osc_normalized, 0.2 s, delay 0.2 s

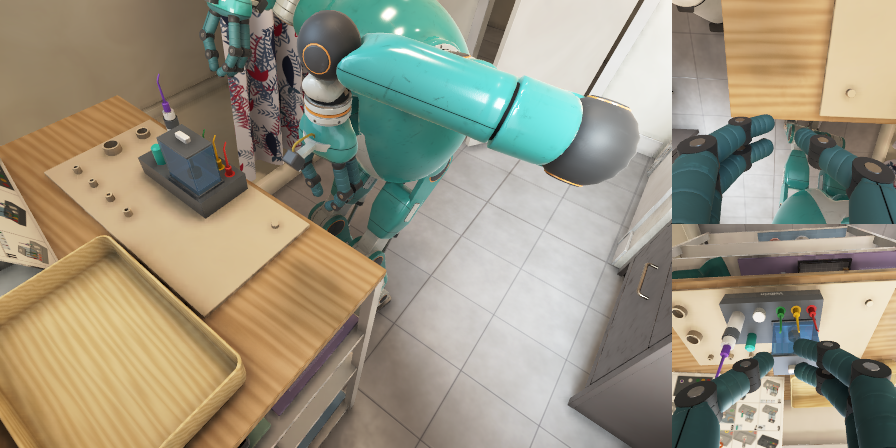R 371 -69 1084, 38 8 -92, -23 97 0, 16, tips 0 -17 146, 12 16 146, -12 16 147. L 374 263 1015, -1 0 -100, 22 -98 0, 17, tips 0 18 146, 12 -16 147, -12 -16 146. Base. Camera 646 604 1451, -43 -49 -76, -78 62 4

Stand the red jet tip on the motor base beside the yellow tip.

done
